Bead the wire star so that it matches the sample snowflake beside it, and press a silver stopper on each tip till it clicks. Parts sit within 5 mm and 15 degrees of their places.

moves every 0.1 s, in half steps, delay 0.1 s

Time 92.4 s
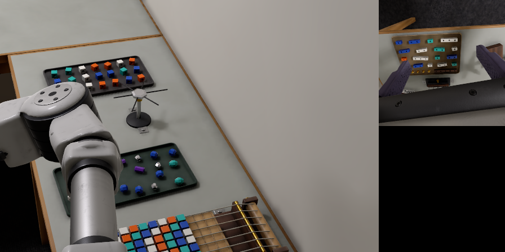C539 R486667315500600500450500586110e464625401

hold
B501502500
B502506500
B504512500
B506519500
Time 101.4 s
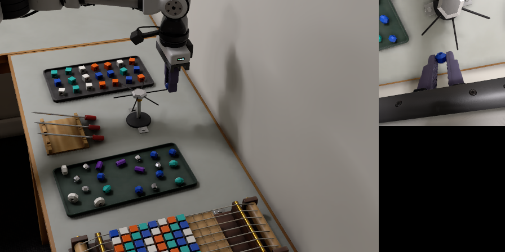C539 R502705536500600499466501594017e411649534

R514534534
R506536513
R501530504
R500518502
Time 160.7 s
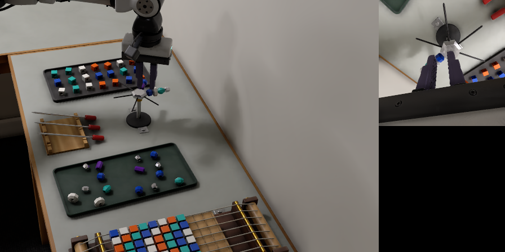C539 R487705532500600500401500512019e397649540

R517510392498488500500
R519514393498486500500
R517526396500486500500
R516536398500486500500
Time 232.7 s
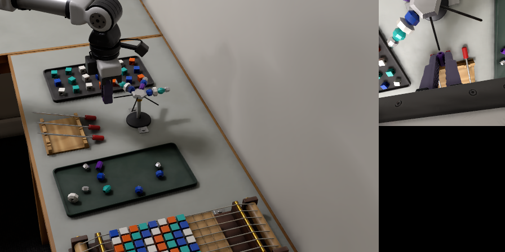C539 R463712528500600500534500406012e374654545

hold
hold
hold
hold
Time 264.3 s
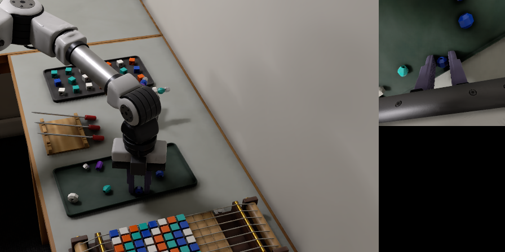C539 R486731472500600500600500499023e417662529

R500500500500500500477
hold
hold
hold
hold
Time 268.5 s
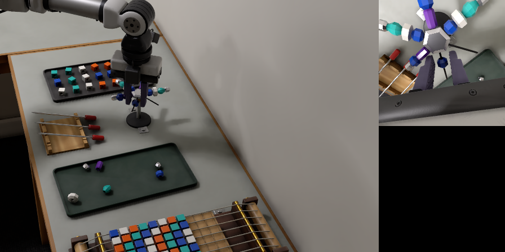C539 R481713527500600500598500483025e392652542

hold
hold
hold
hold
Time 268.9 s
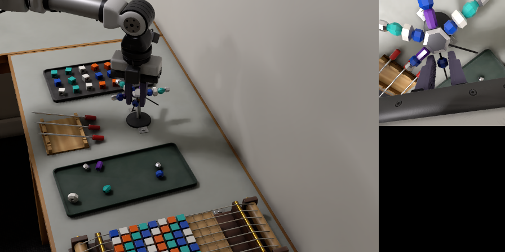C539 R481713527500600500598500483022e392652542

hold
R499486494
R498470486
R491464471
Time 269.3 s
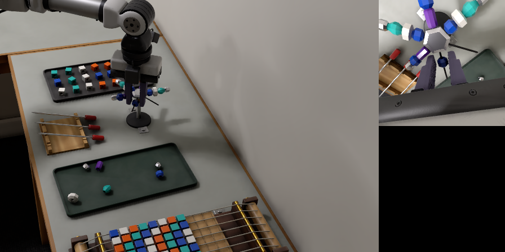C539 R481712526500600500598500483022e392651542

R484466454500500500506
R473482434500498500500
R464498415500496500500e490502502
R460510405500496500500e494508501
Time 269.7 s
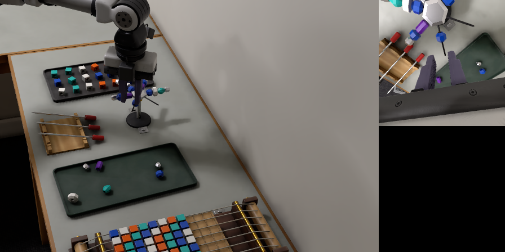C539 R477706517500600500599500483022e390647542

R458518404498496500500e500512500
R458524406498496500500
R458530406498496500500
R460532407500496500500
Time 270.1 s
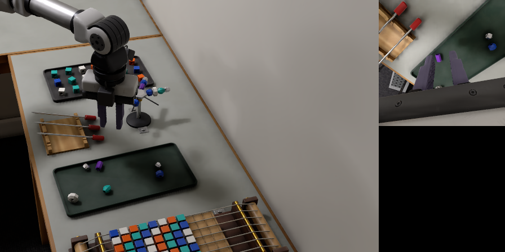C539 R467709496500600500599500486028e390649542

R460532407500494500500
R460532407
R461532409498496500500
R467534420
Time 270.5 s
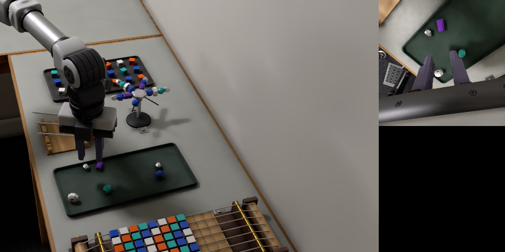C539 R457717474501600500600499490028e398653540

R471534436500498502500
R481528457
R490522477498498500500
R496512490
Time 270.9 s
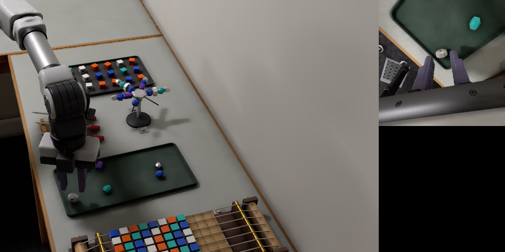C539 R452723462500600501600500492028e404656538

hold
hold
hold
hold
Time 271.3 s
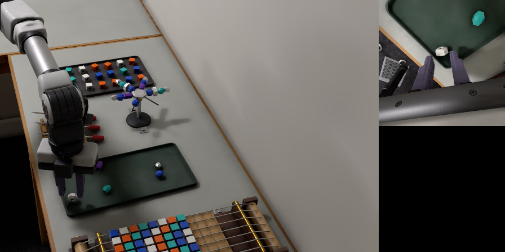C539 R451725461500600500600500492028e404657537

hold
hold
hold
hold
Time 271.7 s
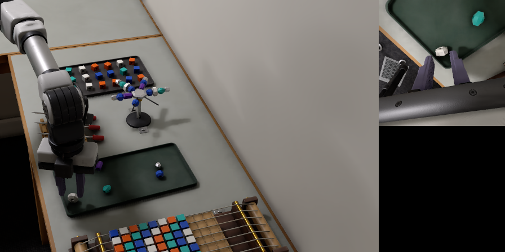C539 R451725461500600500600500492028e404657537

hold
hold
hold
R502510502
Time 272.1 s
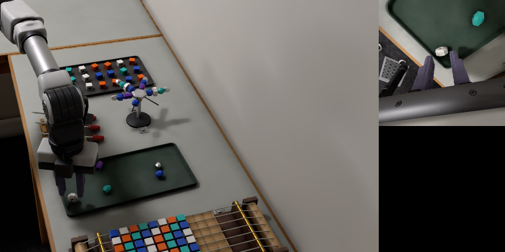C539 R451725461500600500600500492028e404657537

R502520502
R502520500502498500500
R500518500
R500512500500500500500e498514500
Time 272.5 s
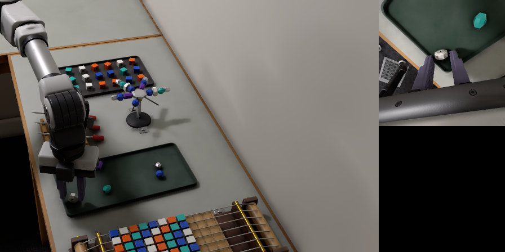C539 R452728461500600500600500493028e404658537

R500506500
hold
hold
R500500500500500500472
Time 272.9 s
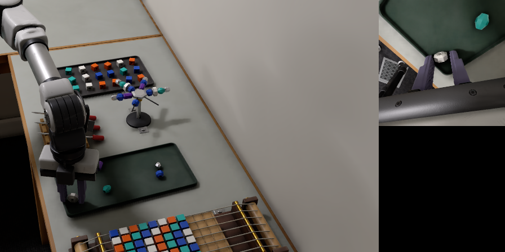C539 R452729461500600500600500493028e404660537

hold
R500502500
hold
hold
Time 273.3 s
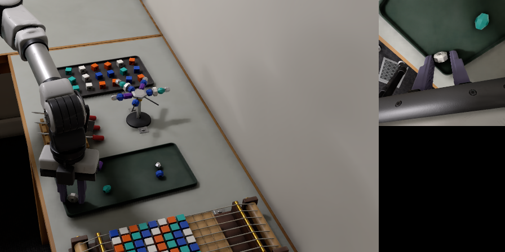C539 R452730461500600500600500493023e404660537

hold
hold
hold
hold
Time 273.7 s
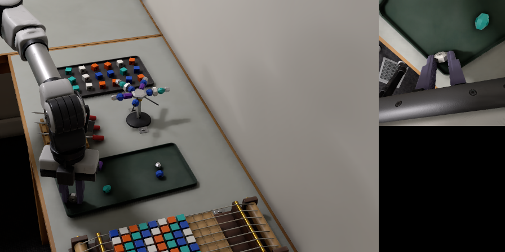C539 R452730461500600500600500493020e404660537

R500498500
R500486500
R501470504
R507458515
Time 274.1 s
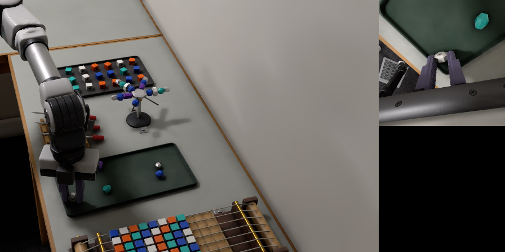C539 R452728461500600500600500493020e404660537

R517454532500502500500
R532462556500504500500
R541474576500504500500
R547482586500506500500
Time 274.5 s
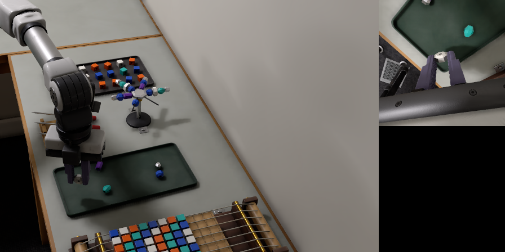C539 R456720468500600500600500491020e400654539

R547484589500508500500
R548484591502508500500
R549484589502506500500
R549484587500506500500e496496501
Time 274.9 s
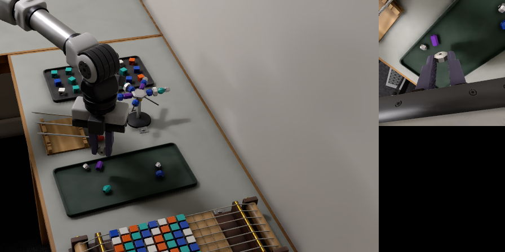C539 R466716487500600500599500486020e394651541

R545484586500506500500e498500500
R533488580
R524494569
R514498548
